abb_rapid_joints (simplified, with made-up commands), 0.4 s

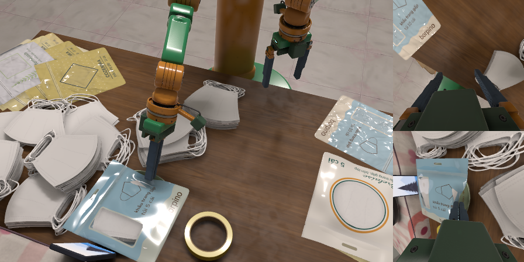R joints 4 13 24 67 -1 -47 113, 354 -415 50, 36 -35 -86, -61 61 -51, 2. L joints 7 -7 -54 91 2 -101 55, 226 -28 103, 0 0 -100, 0 -100 0, 80. Torso joints 540. Camera 808 -473 755, -59 22 -78, 34 94 0
T_ROB_R: MoveAbsJ [3.9,13.1,24.2,66.5,-0.8,-46.8,112.9], v10, fine, tool0;
T_ROB_R: g_MoveTo 1.8;
T_ROB_L: MoveAbsJ [6.8,-6.9,-54.2,91.3,1.5,-100.9,54.8], v10, fine, tool0;
T_ROB_L: g_MoveTo 80.0;
Set_torso [539.7];

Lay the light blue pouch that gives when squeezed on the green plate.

T_ROB_R: MoveAbsJ [4.0,13.1,24.2,65.6,-0.8,-46.1,112.8], v10, fine, tool0;
T_ROB_R: g_MoveTo 3.9;
T_ROB_L: MoveAbsJ [6.8,-6.9,-54.2,91.2,1.5,-100.9,54.8], v10, fine, tool0;
